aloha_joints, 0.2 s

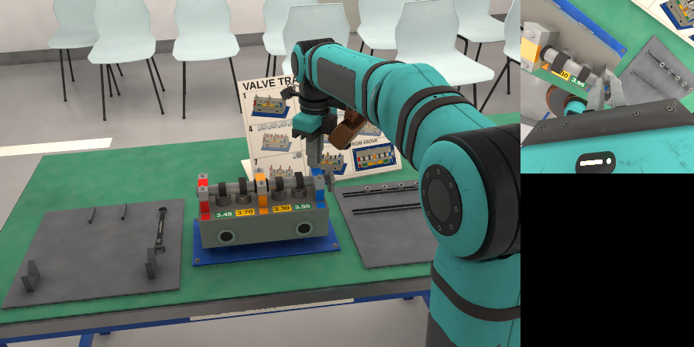R joints -13 0 100 0 80 139, 647 131 959, 1 0 -100, 81 -59 1, 12. Camera -269 224 1500, 85 3 -53, 0 -100 -5
[-0.221, 0.006, 1.737, -0.003, 1.391, 2.421, 0.11]

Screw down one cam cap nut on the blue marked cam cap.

[-0.223, 0.006, 1.736, -0.005, 1.393, 2.929, 0.00]
